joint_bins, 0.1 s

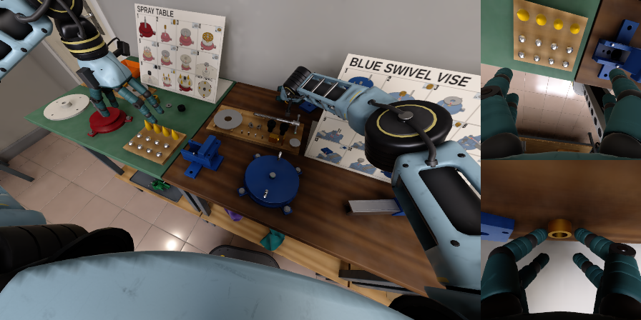R joints 93 0 -121 38 -102 41 148, 766 -76 30, 72 -3 -70, 4 100 0, 31, tips 19 -23 131, 19 24 131, -19 24 131, -19 -24 131. L joints 105 76 -80 110 -77 112 -54, 402 354 181, 0 0 -100, 0 -100 0, 112, tips 19 66 131, 19 -66 131, -19 -66 131, -19 66 131. Torso joints 617. Base. Camera 124 15 454, 55 10 -83, 19 -98 0

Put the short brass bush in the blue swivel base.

128 128 128 128 128 128 128 66 128 131 128 128 126 128 128 126 128 128 130 128 128 128 128 128 128 128 128 255 128 128 128 128 128 128 128 128 128 128 128 128 128 128 128 128
